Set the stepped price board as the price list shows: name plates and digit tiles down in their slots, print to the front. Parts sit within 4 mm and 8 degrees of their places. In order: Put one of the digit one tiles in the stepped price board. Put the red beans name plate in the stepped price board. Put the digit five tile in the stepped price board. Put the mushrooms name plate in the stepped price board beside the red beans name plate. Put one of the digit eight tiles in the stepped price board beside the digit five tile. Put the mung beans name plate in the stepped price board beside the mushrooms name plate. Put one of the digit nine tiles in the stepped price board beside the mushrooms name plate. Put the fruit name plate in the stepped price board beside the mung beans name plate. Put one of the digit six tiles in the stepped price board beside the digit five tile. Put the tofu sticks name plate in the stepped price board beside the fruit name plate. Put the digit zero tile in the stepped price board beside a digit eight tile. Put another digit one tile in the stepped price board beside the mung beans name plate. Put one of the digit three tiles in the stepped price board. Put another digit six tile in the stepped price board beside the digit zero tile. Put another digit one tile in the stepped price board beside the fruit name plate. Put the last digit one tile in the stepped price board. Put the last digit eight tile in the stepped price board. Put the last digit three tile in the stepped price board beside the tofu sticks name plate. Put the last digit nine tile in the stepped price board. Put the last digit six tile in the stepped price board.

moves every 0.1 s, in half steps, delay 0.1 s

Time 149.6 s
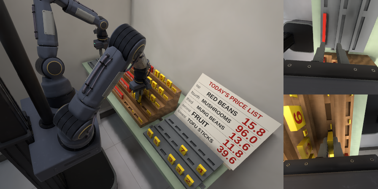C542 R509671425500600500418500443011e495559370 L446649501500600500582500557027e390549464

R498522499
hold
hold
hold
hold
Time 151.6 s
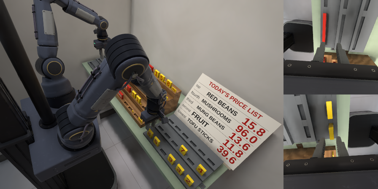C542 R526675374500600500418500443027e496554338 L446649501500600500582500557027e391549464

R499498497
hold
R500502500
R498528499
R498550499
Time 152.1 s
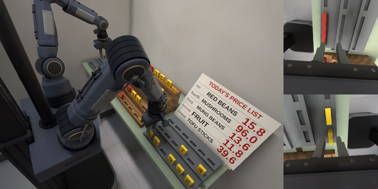C542 R526676373500600500418500443027e498555339 L446649501500600500582500557027e391549464

R498548499
R498530499
R498512499
hold
hold
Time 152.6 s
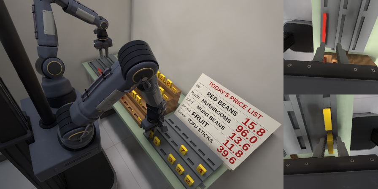C542 R526685373500600500418500443027e502559343 L446649501500600500582500557027e391549464

R500500500500500500473
hold
hold
hold
hold
hold
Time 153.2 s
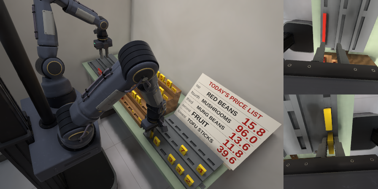C542 R526686374500600500418500443011e503559343 L446649501500600500582500557027e391549464

R498494499
R498470499
R495444504
R482438526
R470444554
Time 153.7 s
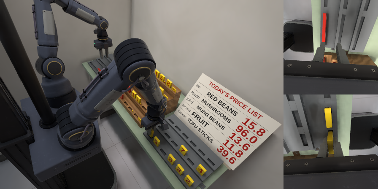C542 R526678374500600500418500443011e497554340 L446649501500600500582500557027e391549464

R460456579500500500500
R455466593
R455476600
R460482599
R477490586
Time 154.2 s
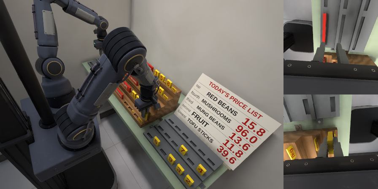C542 R515669397501600499418500443011e493552350 L446649501500600500582500557027e391549464

R493494573
R516498550
R529498528
R523498509
R509498501
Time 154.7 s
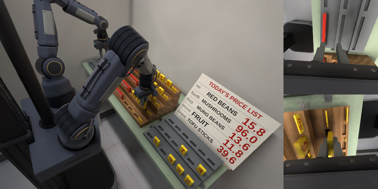C542 R518668412500600500418500443011e496556358 L446649501500600500582500557027e390549464

hold
hold
R499510497
R499522497
R499530497
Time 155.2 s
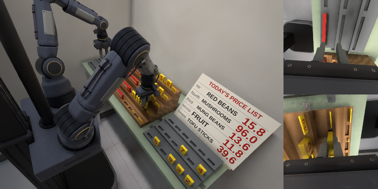C542 R518670412500600500418500443011e497557359 L446649501500600500582500557027e390549464

R498532499500500500516
R498520499
hold
hold
R501496496
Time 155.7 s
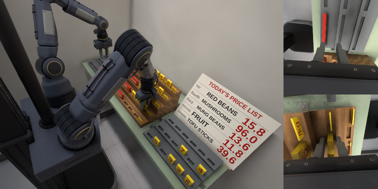C542 R518674412500600500418500443027e499559361 L446649501500600500582500557027e390549464

R507474483
R517454468
R530452446
R541464426
R549478408
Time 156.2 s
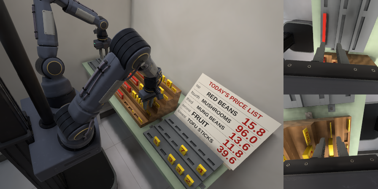C542 R524666401500600500418500443027e496554350 L446649501500600500582500557027e390549464

R552492400
R550502396
R550508393
R547512394
R545516397
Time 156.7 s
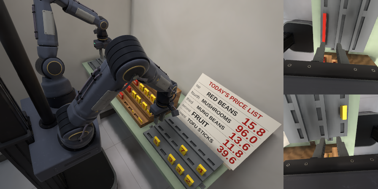C542 R537666375500600500418500443027e496554336 L446649501500600500582500557027e391549464

R546518395
R546518395
R545518397
R543520396
R543520396
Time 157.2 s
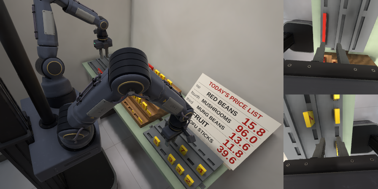C542 R550672347500600500418500443027e498557326 L446649501500600500582500557027e391549464

R542518400
R537516411
R528512434
R515506464
hold
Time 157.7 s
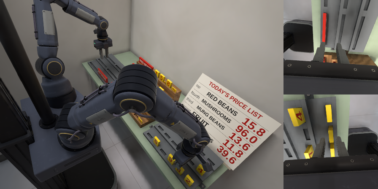C542 R558676327500600500418500443027e502562320 L446649501500600500582500557027e391549464

hold
R497498501
R498502499
R498528499
R498552499
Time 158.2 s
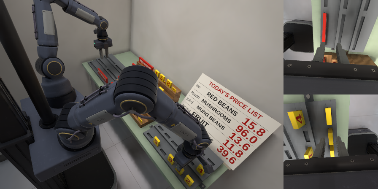C542 R558678327500600500418500443027e503563320 L446649501500600500582500557027e391549464

R497550501e529524508
R497530501e519514508
R497512501e507506505
hold
hold
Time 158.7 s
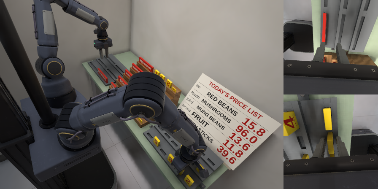C542 R558686327500600500418500443027e508567321 L446649501500600500582500557027e391549464

R500498500500500500473
hold
hold
hold
hold
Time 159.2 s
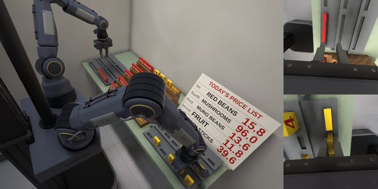C542 R558686328500600500418500443011e508567321 L446649501500600500582500557027e391549464

hold
R497492501
R497468501
R497442501
R495426504
R490426510
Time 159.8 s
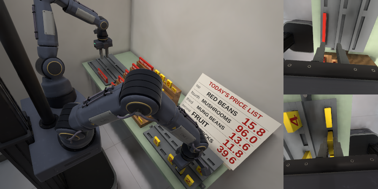C542 R558678328500600500418500443011e502562320 L446649501500600500582500557027e390549464

R479436527
R469448544
R457464562
R446476577
R438488586
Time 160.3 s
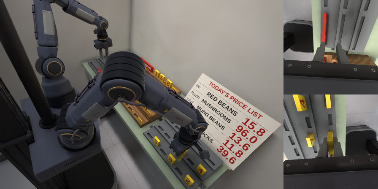C542 R551664339500600500418500443011e492554323 L446649501500600500582500557027e391549464

R435494591
R432500594
R433504593
R435506594
R434508595
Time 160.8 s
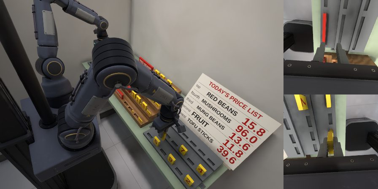C542 R534664363500600499418500443011e489551330 L446649501500600500582500557027e391549464

R433512593
R435512591
R433514593
R436514592
R435514594
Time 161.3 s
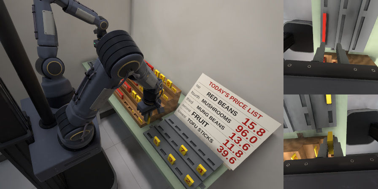C542 R517667388500600499418500443011e492551343 L446649501500600500582500557027e391549464

R436514592
R433516593
R435520591
R440520587
R443520582
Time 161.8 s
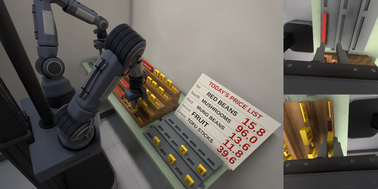C542 R500672413500600499418500443011e493555364 L446649501500600500582500557027e390549464

R448520571
R460518555
R477510530
R492502509
hold
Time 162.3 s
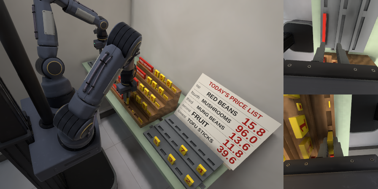C542 R490676427500600500418500443011e491559376 L446649501500600500582500557027e390549464

hold
hold
hold
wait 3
R502510497
R502520497
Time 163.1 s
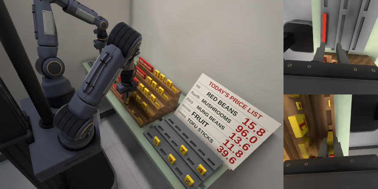C542 R491677427500600500418500443011e491559376 L446649501500600500582500557027e390549464

R499530497
R498532499501500498516
R499522497
hold
hold
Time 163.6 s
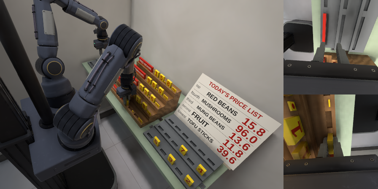C542 R491683427501600500418501443018e492562380 L446649501500600500582500557027e390549464

hold
hold
R502498494
R515494474
R530488450
R543484428
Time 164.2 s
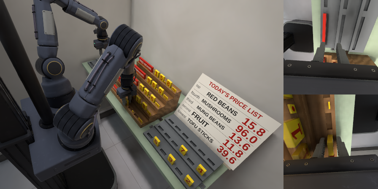C542 R493682424501600500418501443027e493560375 L446649501500600500582500557027e390549464

R549482415
R557482408
R560484406
R563486405
R564486404
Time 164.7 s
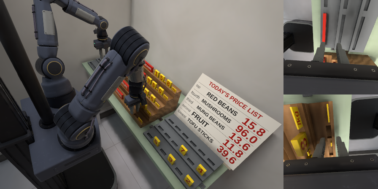C542 R507678401501600500418501443027e497556354 L446649501500600500582500557027e390549464

R562488407
R563488405
R562490407
R566492405
R565494406
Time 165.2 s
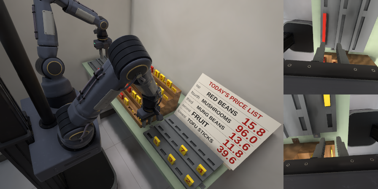C542 R524675376501600500418501443027e497555336 L446649501500600500582500557027e391549464

R565496406
R563498405
R562500407
R559500412
R553502420
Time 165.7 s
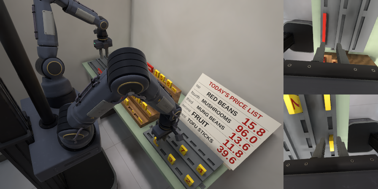C542 R541675352500600500418501443027e498557325 L446649501500600500582500557027e391549464

R543502435
R534502448
R519500472
R507498490
hold
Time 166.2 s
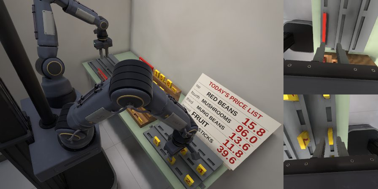C542 R551676339501600500418501443027e500560321 L446649501500600500582500557027e391549464

hold
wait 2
R497500501
R496500502
hold
hold
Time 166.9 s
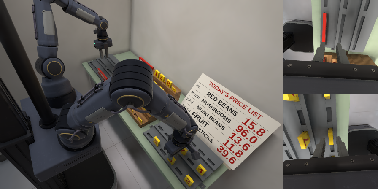C542 R550676339501600500418501443027e499560321 L446649501500600500582500557027e391549464

hold
R498526499
R498552499
R498552499
R498532499500500500500
R498512499
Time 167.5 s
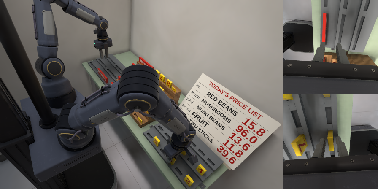C542 R550685339500600500418500443027e505564322 L446649501500600500582500557027e391549464

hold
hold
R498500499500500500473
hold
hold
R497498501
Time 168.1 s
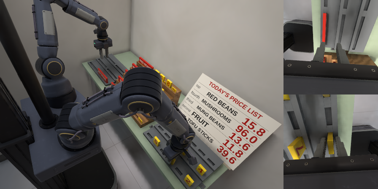C542 R550686339500600500418500443012e506565322 L446649501500600500582500557027e391549464

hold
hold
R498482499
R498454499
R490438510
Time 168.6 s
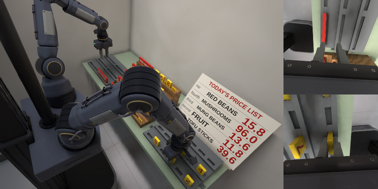C542 R550681339501600500418500443011e503562321 L446649501500600500582500557027e391549464

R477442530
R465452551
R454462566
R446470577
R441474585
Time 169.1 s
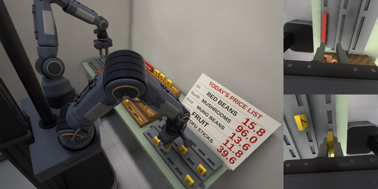C542 R541670353501600500418500443011e494555325 L446649501500600500582500557027e391549464

R435480591
R436486589
R434490595
R435494594
R434496595
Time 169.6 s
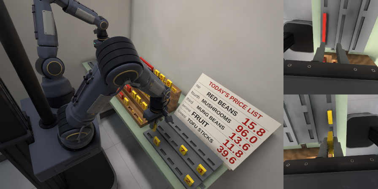C542 R524666378501600500418500443011e492552333 L446649501500600500582500557027e391549464

R433500593
R433502593
R436504592
R438508589
R443512582
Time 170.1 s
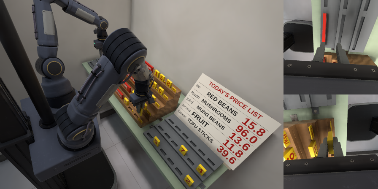C542 R508667402501600500418500443011e494553349 L446649501500600500582500557027e391549464

R450518572
R458524561
R468530543
R479532527
R490526510
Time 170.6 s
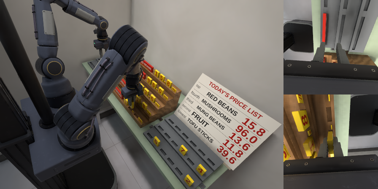C542 R498674417500600500418500443011e495557365 L446649501500600500582500557027e390549464

hold
R499502497
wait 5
R499500497
hold
hold
R499498497
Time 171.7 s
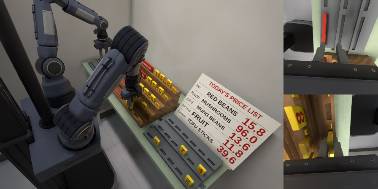C542 R498676417500600500418500443011e496558366 L446649501500600500582500557027e390549464

R499500497
R499508497
R499518497
R498528499
R498530499500500500516
R499520497
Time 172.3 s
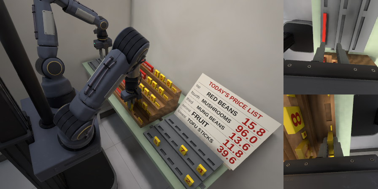C542 R498682417500600500418500443011e497560370 L446649501500600500582500557027e390549464

hold
hold
hold
hold
R502498494
R517494465
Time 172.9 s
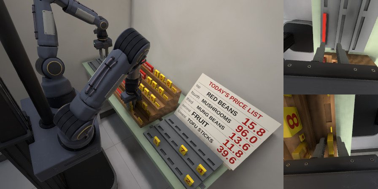C542 R498683417500600500418500443027e497561370 L446649501500600500582500557027e390549464

R537490433
R553486413
R560486406
R564486404
R564486404
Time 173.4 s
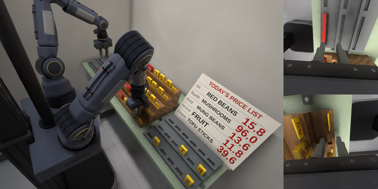C542 R510680398500600500418500443027e500557351 L446649501500600500582500557027e390549464

R566486402
R564488404
R564488404
R562488407
R554490418
